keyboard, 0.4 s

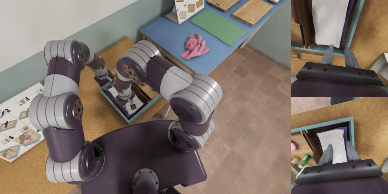R -108 745 321, -2 100 1, -73 -1 -68, 43. L -240 743 442, 0 100 2, -73 1 -68, 38. Base. Camera 880, 0 90 44, 100 0 0

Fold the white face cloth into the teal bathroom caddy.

R> d75 r31 s1 z51 L> a43 r26 s68 z56
